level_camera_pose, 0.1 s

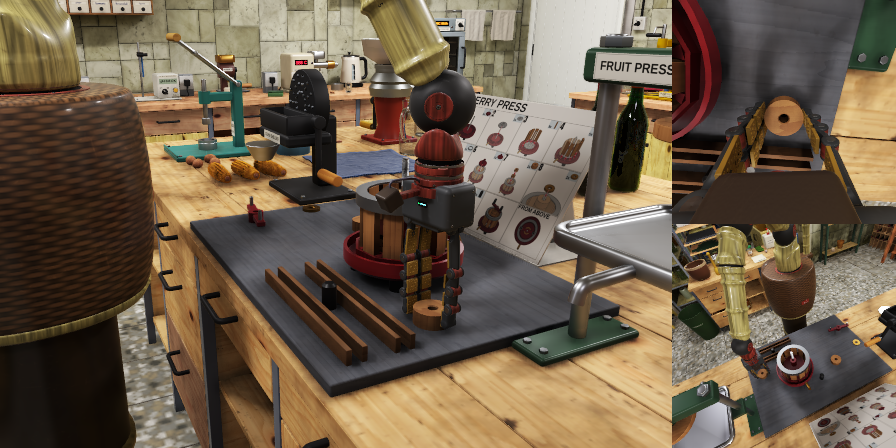R 134 368 769, 0 100 0, 56 0 -83, 51. Base. Camera 1234, 0 31 95, 100 0 0
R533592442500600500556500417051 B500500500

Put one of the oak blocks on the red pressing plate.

R534590442500600500556500417042
